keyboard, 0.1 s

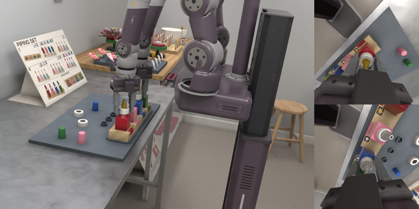R -33 468 1358, 1 100 0, -92 1 -40, 46. L -72 470 1193, 1 100 0, -92 1 -40, 46. Base. Camera 596, 3 35 94, 100 -10 0

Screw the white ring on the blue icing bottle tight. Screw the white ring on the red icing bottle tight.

R> q6 L> q6
